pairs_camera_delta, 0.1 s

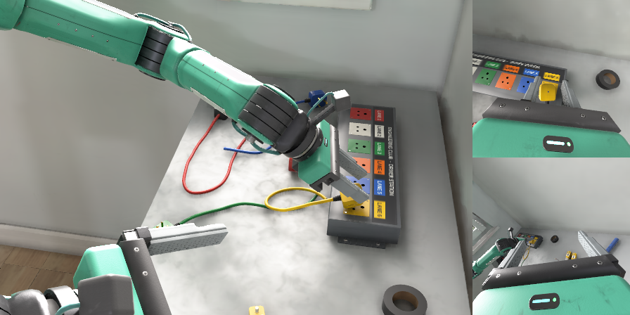R 1 115 472, 82 -6 56, 39 78 -50, 110. L 204 44 956, 75 52 41, -10 70 -71, 44. Camera 1514, -1 -79 -61

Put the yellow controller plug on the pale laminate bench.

R: position x=+0 y=+0 z=+0 rotation rx=+0.0 ry=+0.0 rz=-0.1 | L: position x=-1 y=+1 z=-1 rotation rx=+7.0 ry=-4.1 rz=-3.0 grip=+13
